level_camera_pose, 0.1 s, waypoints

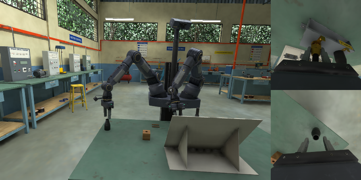R -196 409 1023, 0 100 0, -63 0 78, 50. L 334 413 995, 17 87 -46, 93 1 36, 34. Base. Camera 515, 1 19 98, 100 -3 0
R451602506500600500437500578050 L584603499517587454593501536034 B500500500

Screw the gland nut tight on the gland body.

L584603499495587452599500489024
